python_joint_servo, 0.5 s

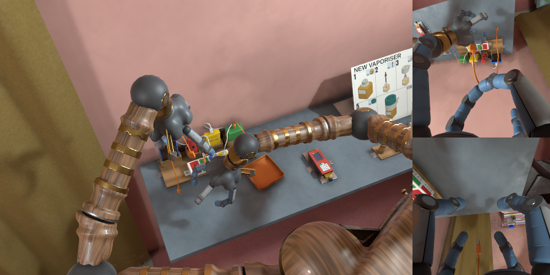R joints 19 55 -87 101 51 -69 -35, 614 209 144, 17 47 -87, -44 82 35, 90, tips 0 -55 179, 54 0 179, 0 54 179, -55 0 179. L joints 63 87 -60 118 97 -96 -11, 628 275 538, 27 -25 -93, -36 87 -34, 0, tips 0 7 164, 115 0 177, 0 -8 164, -116 0 177. Torso joints 509. Base. Camera -44 514 1425, 54 -27 -80, -51 -86 -6
right.servo_j([0.331, 0.965, -1.519, 1.759, 0.893, -1.201, -0.618])
right.gripper.move(0.090)
right.move_thumb(0.000, -0.055, 0.179)
right.move_index(0.054, 0.000, 0.179)
right.move_middle(0.000, 0.054, 0.179)
right.move_ring(-0.055, 0.000, 0.179)
left.servo_j([1.107, 1.524, -1.050, 2.063, 1.693, -1.678, -0.185])
left.gripper.move(0.000)
left.move_thumb(0.000, 0.007, 0.164)
left.move_index(0.115, 0.000, 0.177)
left.move_middle(0.000, -0.008, 0.164)
left.move_ring(-0.116, 0.000, 0.177)
torso.move(0.509)
base.move(0.000, 0.000, 0.000)

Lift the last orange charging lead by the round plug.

right.servo_j([0.332, 0.964, -1.519, 1.760, 0.893, -1.200, -0.619])
right.move_index(0.055, 0.000, 0.180)
right.move_middle(0.000, 0.055, 0.179)
left.servo_j([1.106, 1.525, -1.048, 2.063, 1.694, -1.679, -0.184])
left.move_thumb(0.000, 0.001, 0.159)
left.move_index(0.115, 0.000, 0.178)
left.move_middle(0.000, 0.003, 0.157)
